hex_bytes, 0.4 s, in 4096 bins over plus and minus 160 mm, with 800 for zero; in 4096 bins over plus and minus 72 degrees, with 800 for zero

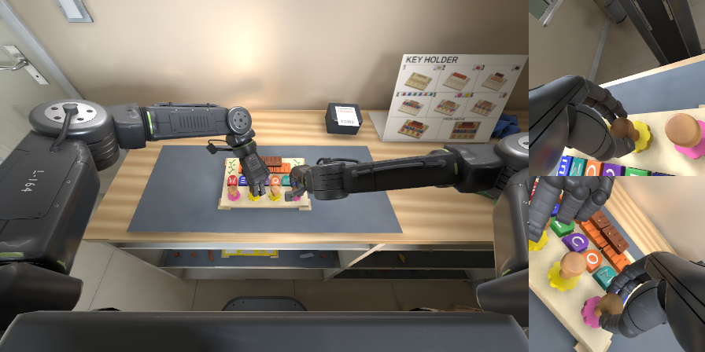R 96 501 315, 0 100 0, -21 0 98, 23, tips 12 21 105, 20 56 106, 5 57 106, -8 36 47, -18 35 43. L -33 501 315, 0 100 0, -56 0 83, 23, tips 12 -21 105, 20 -56 105, 5 -57 106, -8 -35 47, -18 -34 43. Base. Head 0 54. Camera 570, 0 81 59, 100 0 0

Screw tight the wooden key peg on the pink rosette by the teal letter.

8047E880780F8013A5A198027C380080383F8027FE83D8048008008008008008008097F28017F88063BDA388038328048017D08028007D2805800800800800800800800800800800800
